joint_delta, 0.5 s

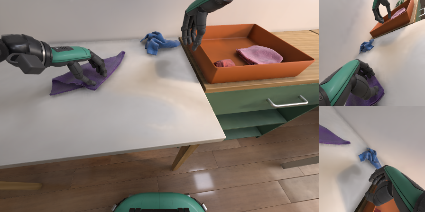R joints 113 42 -71 97 74 -80 32, 636 -105 907, -1 -1 -100, 93 37 -1, 30, tips 15 24 124, 21 69 125, 4 69 125, -12 70 121, -28 72 109. L joints -40 100 64 122 90 -40 8, 561 214 826, 17 -14 -98, -79 57 -22, 31, tips 15 -24 124, 21 -70 125, 4 -69 125, -12 -70 122, -28 -72 109. Torso joints 81. Base. Head 0 32. Camera 245 0 1086, 59 0 -80, 0 -100 0

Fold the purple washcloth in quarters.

R500500500500500500500499t500500500i500500500m500500500r500500500l500500500 L497515498460535507458501t500500501i500500500m500500500r500500500l500500500 B500500500
